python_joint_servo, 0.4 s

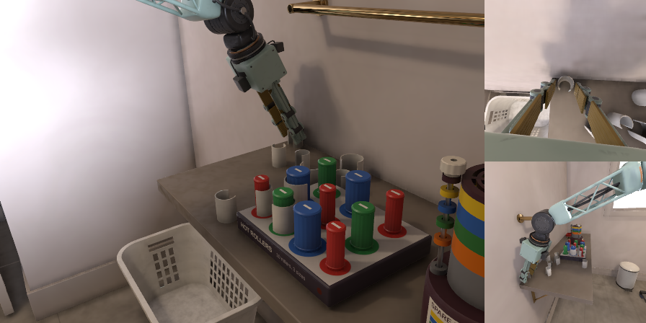R joints -7 76 39 -8 40 17, 1259 114 45, 44 -4 -90, -9 -100 0, 53. Torso joints 153. Camera 635 -748 439, 44 80 -41, 86 -51 -7
arm.servo_j([-0.117, 1.318, 0.677, -0.139, 0.702, 0.290])
arm.gripper.move(0.053)
torso.move(0.153)

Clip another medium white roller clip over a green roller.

arm.servo_j([-0.116, 1.320, 0.671, -0.138, 0.706, 0.289])
arm.gripper.move(0.014)
